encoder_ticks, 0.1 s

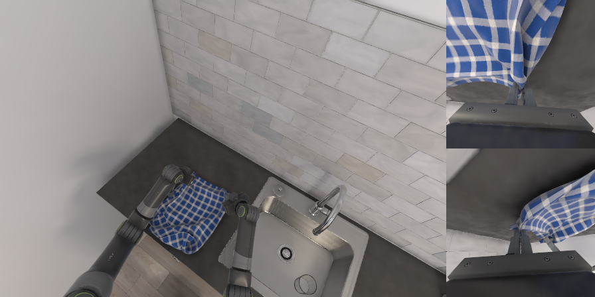R joints 60 -14 45 29 -66 -44, 705 149 243, 32 64 -70, -90 44 -1, 2. L joints 38 27 79 25 -89 7, 688 358 224, 47 -1 -88, -4 100 -2, 9. Torso joints 760. Camera 313 -25 1267, 49 28 -83, 56 -83 6
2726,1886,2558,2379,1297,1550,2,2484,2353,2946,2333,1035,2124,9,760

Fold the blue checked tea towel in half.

2727,1886,2557,2379,1297,1550,0,2486,2355,2947,2336,1032,2124,5,760
